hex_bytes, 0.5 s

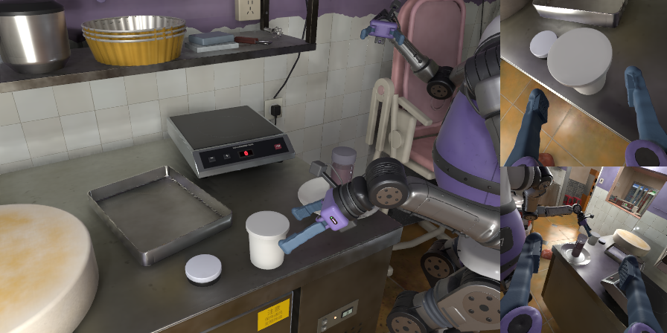R 413 231 1306, -28 7 -96, -96 -11 27, 100. L 85 490 659, -73 64 23, 30 0 95, 100. Camera 581, 0 47 88, 100 0 0

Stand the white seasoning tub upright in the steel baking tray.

8008008018008008000007AB809B48800800800000
